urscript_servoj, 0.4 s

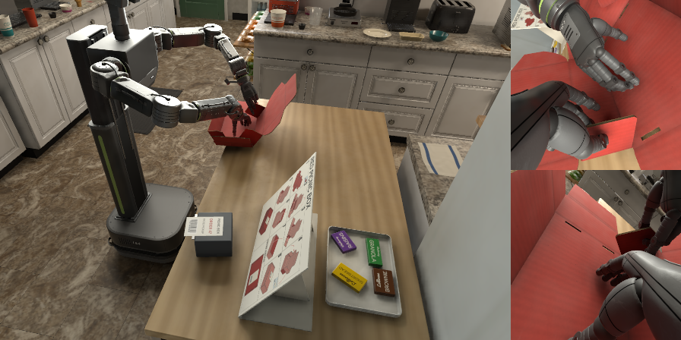R joints 82 27 -99 83 104 -41 -32, 541 -2 893, 1 3 -100, 21 98 3, 81, tips 13 -8 103, 18 89 104, 4 90 106, -11 90 102, -24 88 86. L joints 87 45 -98 100 71 -39 -14, 581 112 951, 38 14 -92, -34 94 1, 17, tips 11 -30 103, 19 -78 107, 4 -42 105, -8 -34 48, -18 -34 44. Torso joints 727. Base. Camera 847 -1320 1757, -13 76 -63, 98 19 3
servoj([1.4245, 0.4709, -1.7329, 1.4409, 1.8126, -0.7186, -0.5616]) # right
rq_move(0) # right
set_thumb([0.013, -0.008, 0.103]) # right
set_index([0.018, 0.089, 0.104]) # right
set_middle([0.004, 0.090, 0.106]) # right
set_ring([-0.011, 0.090, 0.102]) # right
set_little([-0.024, 0.088, 0.086]) # right
servoj([1.5180, 0.7770, -1.7149, 1.7483, 1.2339, -0.6862, -0.2430]) # left
rq_move(201) # left
set_thumb([0.011, -0.030, 0.103]) # left
set_index([0.019, -0.078, 0.107]) # left
set_middle([0.004, -0.042, 0.105]) # left
set_ring([-0.008, -0.034, 0.048]) # left
set_little([-0.018, -0.034, 0.044]) # left
set_torso([0.727])
set_base([0.000, 0.000, 0.0000])

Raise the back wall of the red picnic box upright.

servoj([1.4199, 0.4522, -1.7460, 1.4175, 1.8063, -0.7281, -0.5561]) # right
set_thumb([0.014, -0.006, 0.104]) # right
set_middle([0.002, 0.091, 0.107]) # right
set_little([-0.023, 0.088, 0.086]) # right
servoj([1.4732, 0.7836, -1.7076, 1.8552, 0.9733, -0.7505, 0.0634]) # left
rq_move(248) # left
set_thumb([0.015, -0.041, 0.100]) # left
set_index([0.020, -0.079, 0.107]) # left
set_middle([0.005, -0.033, 0.100]) # left
set_ring([-0.008, -0.035, 0.047]) # left
set_little([-0.018, -0.035, 0.042]) # left
set_torso([0.726])
set_base([0.000, 0.000, 0.0004])
